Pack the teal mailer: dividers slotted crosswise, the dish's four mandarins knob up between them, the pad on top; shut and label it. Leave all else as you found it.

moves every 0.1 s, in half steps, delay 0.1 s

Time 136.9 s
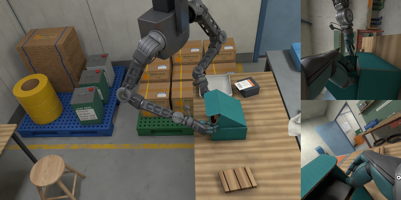C544 R551812499590536525529493404007t516535625i524557625m506556623r490543556e423770546 L558811551566555448542530586006t513463623i524443625m507442624r490457556e586774671

R444482490t500467500i500527501m500528503r500499505 L458488524t503507501m500497501r500503507
R445464476t500478500i500523500m500524501r500499506 L479480553t502503501r500501506
R463442476493494500500r500499505 L507458564498500504500t500499500r500500504e525476555
R479428492485488498500r500499504 L525432555498498511500
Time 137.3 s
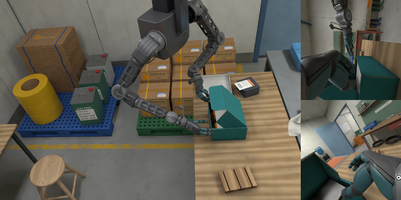C544 R541808496590536524529493404068t515503624i524586626m506586626r490541562e415765548 L551809556566555449542530586020t515471624i524437625m507437625r490460563e583775674

R491418508476482499500 L535410537496498517500
R496416519473478498500 L539400528496496519500r500500501
R500416526470476498500 L541402517494496520500e540458527
R505418530470478498500 L545408507495496522500e542456518
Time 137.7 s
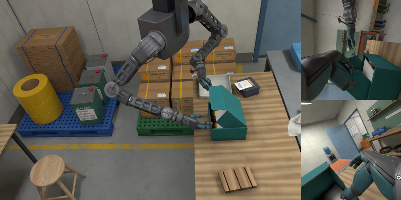C544 R538792497587540529539479410076t515501624i524592625m506592625r490540566e408755541 L557793565561560448537536586018t515470624i524437625m507437625r490460565e591767684

R509428530471478499500 L548420498493496526500e539458513
R512442526471478499500 L547434489491494531500e532464510
R511452521470476498500 L549448481491494534500
R514456522470476498500 L554456473491494534500
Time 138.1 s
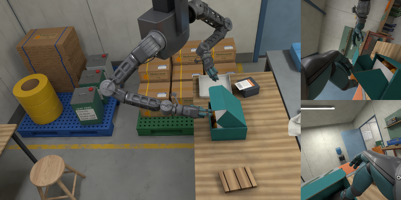C544 R539778503582546533552462424076t515501624i524592625m506592625r490540566e404747536 L566776565550568447527546585018t515469624i524437625m507437625r490460566e599759687

R516458521471478499500 L554466466491494534500
R517458523471478499500e507484470 L553476460492494536500
R517460523471478499500e509486469 L551490454492494536500
R518462524470478498500e511484465 L551504449491494531500
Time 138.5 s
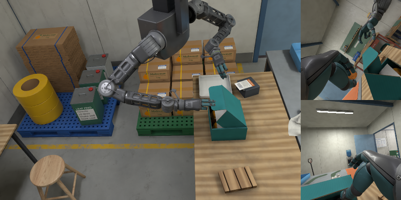C544 R541769507577553536563447443076t515501624i524592625m506592625r490540566e405743529 L576769558534576445511555583018t515469624i524437625m507437625r490460566e604754686

R519464523470478498500e512478459 L547526440492494529500
R518466522471478499500e517478459 L543544430493496526500
R520470520471476499500e519482459 L540562425493496526500
R520474520471476499500e521480458 L537568424493496523500
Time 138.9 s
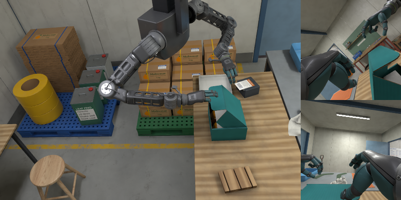C544 R545762512572560535570437466076t515501624i524592625m506592625r490540566e407739521 L585774546519579442495560580018t515469624i524437625m507437625r490460566e604757680

R525476524473478498500e527476452 L525552446495496518500
R533476529473478498500e536472444 L510526475
R539482532471478499500
R543492530470478498500
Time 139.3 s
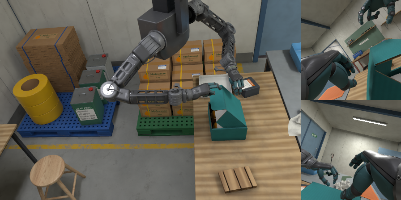C544 R550757517567567534573432491076t515501624i524592625m506592625r490540566e412734511 L590784534511579439486562577018t515469624i524437625m507437625r490460566e600762672

R541500524470478498500e550488452
R539502525471478499500e552504462
R530502517478484499500e538504474
hold
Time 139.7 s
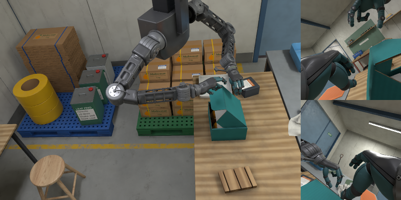C544 R558757522562573529572432517076t515501624i524592625m506592625r490540566e423731501 L590784534511579439486562577018t515469624i524437625m507437625r490460566e600762672

hold
hold
R487528501500498500500 L484508508500498500500
R476556503 L468516513500494500500
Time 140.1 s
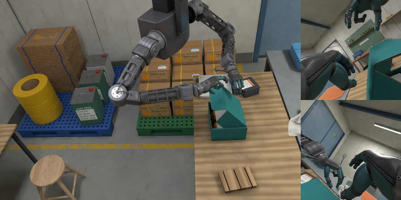C544 R560757523561574528571433522076t515501624i524592625m506592625r490540566e425731499 L590784534511579439486562577018t515469624i524437625m507437625r490460566e600762672

R470574505502498499500 L457522515
R475574502 L464520511500494500500
R485576498502500496500 L474518504
R487576499501500494500 L476516503
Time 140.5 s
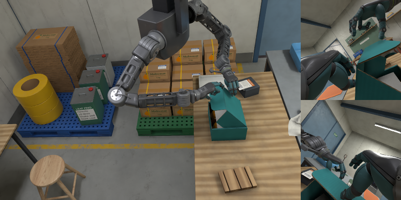C544 R555770524561573529570432523076t515501624i524592625m506592625r490540566e421741507 L583787537513579440483562577018t515469624i524437625m507437625r490460566e594768674

R496572498502500492500 L479516501e492506498
R505566497504500491500t499500500 L481516500t502501501e492506498
R512560497504500488500 L484516501t502502501e490508499
R514554496504500488500 L484518501e484512501
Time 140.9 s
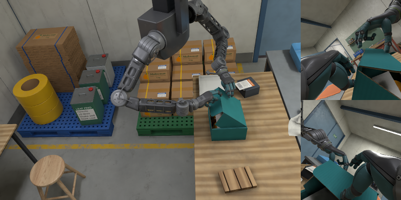C544 R554784523565569530566428521076t516501624i524592625m506592625r490540566e421755519 L579790537514579440483562577017t513468624i524437625m507437625r490460566e591770674

R517548497504500488500 L483520499t503503500e484512501
R518540495504500488500 L483518499e483510499
R512526497t498503500 L488512500t504503501e488508500
Lt504503501e494504502
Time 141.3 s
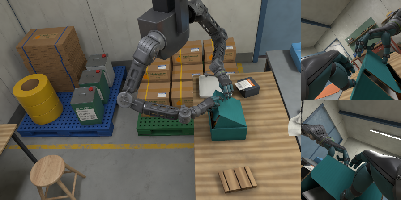C544 R557793523570563532560423520078t516499624i524592625m506592625r490540566e427766528 L576794538514579440483562577017t513468624i524437625m507437625r490460566e588772674

R502500499t498505501 Lt505504501
Rt497505501
R504500500r500500501 L497502499
R502508499501500497500t497506500 L494508499t505505502
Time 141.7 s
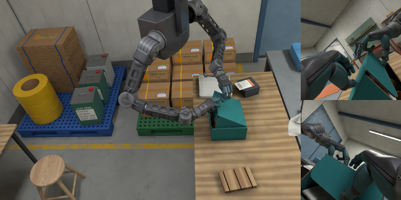C544 R558795523572561533559421519078t516499624i524592625m506592625r490540565e428767529 L575794538514579440483562577017t514468624i524437625m507437625r490460566e587773674

R502516499501500494500 L490516499
R500520500503500493500r500500502 L487520501t506505502
R497520499503498493500t498506500 L487522501
R494520499t498506501 L488522500t507506501
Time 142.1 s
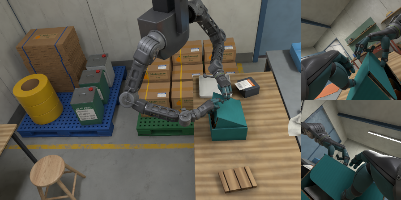C544 R557798523574559533556419518077t514500624i524592625m506592625r490540565e429769532 L574796538514579440483562577016t513468624i524437625m507437625r490460566e586774674

R492518498501498497500t499506501r499501503 L488522500t507507501
R487510499501500497500t499506501 L488520500
R479502497502500496500 L488520500
R468488490e480492510 L488522500t506507501
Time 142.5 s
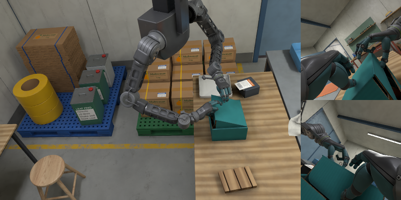C544 R555802523575557533554418518076t514501625i524592625m506592625r490540567e429771535 L573800538514579440483562577017t515468624i524437625m507437625r490460566e583775674

R458472479r501500499 L488524500
R459458457t500502500 L490528499
R468454438t501497499 L491530501t502505501
R482454426t501496499 L496530500t500504501
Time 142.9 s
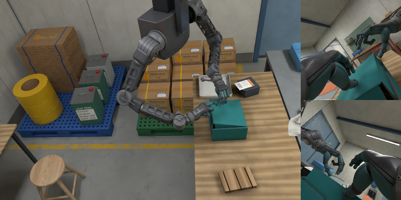C544 R548797519576556534553417517071t513506625i524592625m506592625r490541567e424768535 L571804538514579440483562577020t519472625i524437625m507437625r490460566e579777674

R492462424 L496528500t499503501
R503468422t501498500 L496530500
R512476422 L497528499t498502501
R525482427 L500518500t498502500
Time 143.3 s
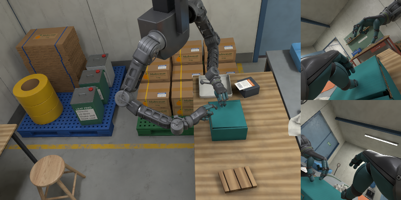C544 R546789503576556534553417517075t515502624i524592625m506592625r490541567e425764527 L569810538514579440483562577020t518472625i524437625m507437625r490460566e575779675

R534492438e550508466 L500506500t498502500
R527496464 Lt498503500
Lt497503500
R500502500
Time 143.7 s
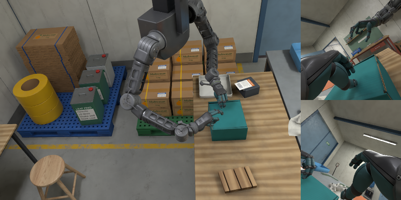C544 R551786491576556534553417517076t515501624i524592625m506592625r490541567e433764519 L569812538513579440483562577018t517470624i524437625m507437625r490460566e574780675

Lt497503501
R505498497498500501500 L504496500t497508501i499496500m500496500
R523494483496500509500 L506468501t497509501
R541488467493500519500 L505440504500498500500i500497500e539482502
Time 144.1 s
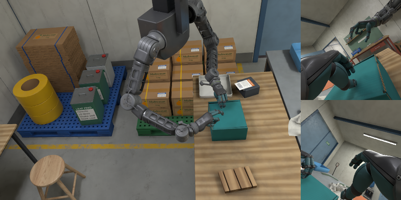C544 R551787490576556534553417517076t515501624i524592625m506592625r490541567e434764519 L569812538513579440483562577018t516470624i524437625m507437625r490460566e574780675

R536488470493500516500 L507438512499488498500t500502500
L510458524498476497500t501497499
L508478540498468497500
L514484545497464495500
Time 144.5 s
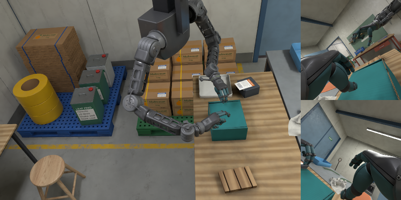C544 R557785485570564532561423520076t515501624i524592625m506592625r490541567e438760512 L571802540519578441477562575029t514476625i524433625m507433625r490460566e575778677

L524488546497460495500t501499500
L525494551497460495500e442510525
L518498548498460494500e449510516
R500500500 L518502540498462494500e447510505
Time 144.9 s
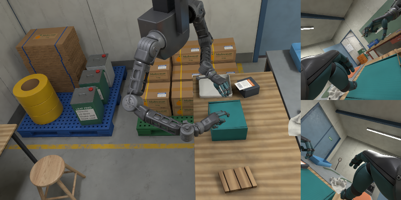C544 R557785486570564532561423520076t515501624i524592625m506592625r490541567e437760512 L576799550536576447460565565026t515474624i524433625m507433625r490460566e563781683

L514502534497462495500e444510497
L514504534497462495500e448508493
L516506537498460494500e453508489
L519508538498460494500
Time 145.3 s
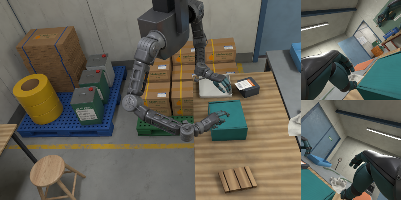C544 R557785486570564532561423520076t515501624i524592625m506592625r490541567e437760512 L579799559552574457447567551026t515474624i524433625m507433625r490460566e552783683

L519508538497462495500
L519510538497462495500
L516510537500462496500
L515510535500460496500
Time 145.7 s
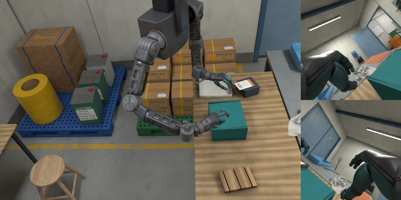C544 R557785486570564532561423520076t515501624i524592625m506592625r490541567e437761512 L584801567565571472437570534026t515474624i524433625m507433625r490460566e544784681

L516510533497460495500
L519514533497462495500
L520518539497462495500
L524522546498462494500
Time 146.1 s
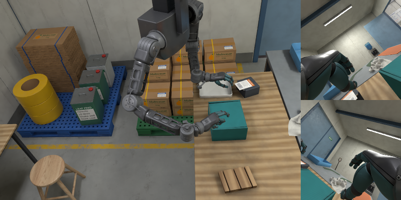C544 R557785486570564532561423520076t515501624i524592625m506592625r490541567e437761512 L588803575572568489433573514026t515474624i524433625m507433625r490460566e537785676

L525526548498462494500
L525530543498462497500
L523530540498460497500
L521528537498462497500
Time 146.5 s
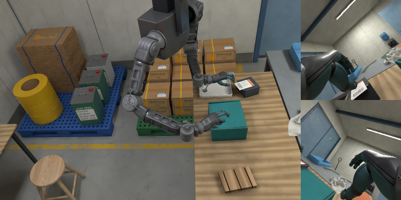C544 R557785486570564532561423520076t515501624i524592625m506592625r490541567e437761512 L593808585575566508435575495026t515474624i524433625m507433625r490460566e534785671

L512518523498476497500
L504508510
hold
L500500500
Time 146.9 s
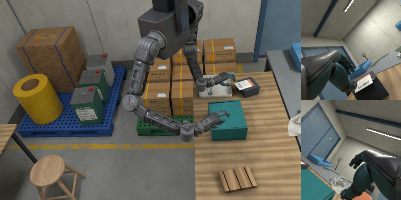C544 R557785486570564532561423520076t515501624i524592625m506592625r490541567e437761512 L596812590574564520438577482026t515474624i524433625m507433625r490460566e532786666

L503504501
L508526502
L515548505
L523556507
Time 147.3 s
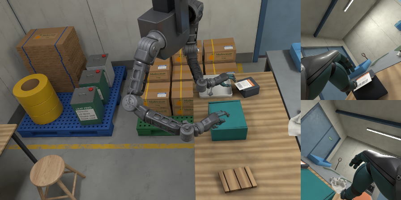C544 R557785486570564532561423520076t515501624i524592625m506592625r490541567e437761512 L597816591574564520438577483026t515474624i524433625m507433625r490460566e533786666

L526550507500498500500
L530536510
L531520509
L535508511
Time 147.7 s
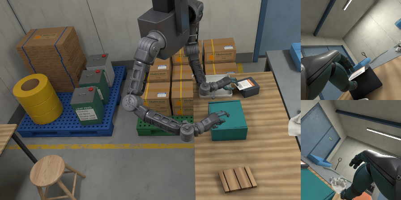C544 R557785485570564532561423520076t515501624i524592625m506592625r490541567e437761512 L602825592574564521438577482026t515474624i524433625m507433625r490460566e535786664

L534504509
L520502506
L508500502
hold
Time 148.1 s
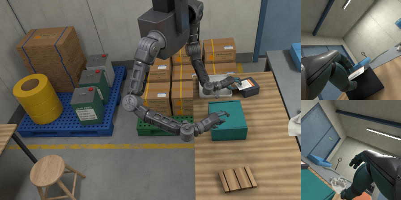C544 R557785486570564532561423520076t515501624i524592625m506592625r490541567e437761512 L608825594574564521438577482026t515474624i524433625m507433625r490460566e538786665

hold
Lt500496500i500504500m500506500
hold
Lt500496500i500505500m500506500
Lt500496500i500505500m500506500
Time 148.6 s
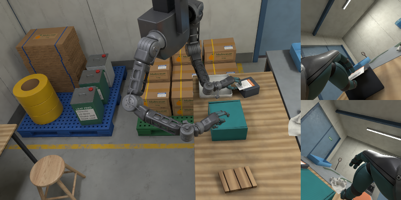C544 R557785486570564532561423520076t515501624i524592625m506592625r490541567e437761512 L608825594574564521438577482020t515471624i524436625m507437626r490460566e538786665

Lt500496500i500505500m500506500
Lt500496500i500505500m500506500
Lt500496500i500505500m500506499
Lt500496500i500505500m500505499
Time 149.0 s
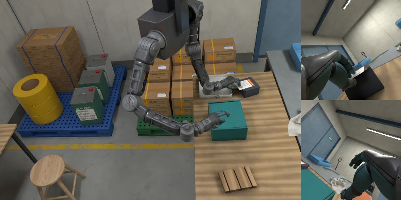C544 R557785486570564532561423520076t515501624i524592625m506592625r490541567e437761512 L608825594574564521438577482009t515467624i524442625m507444626r490460566e538786665

Lt500498500i500505500m499501500
Lt500498499i499501499m499502499
Lt500494498i499501499m499504498r500500498
Lr500500497
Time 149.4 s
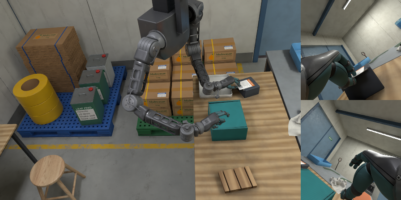C544 R557785486570564532561423520076t515501624i524592625m506592625r490541567e437761512 L608825594574564521438577482004t515465625i524447626m506446626r490460566e538786665

Lm500505498r500500497
Li500502500r500500497
Lr500500497
Lt500495499
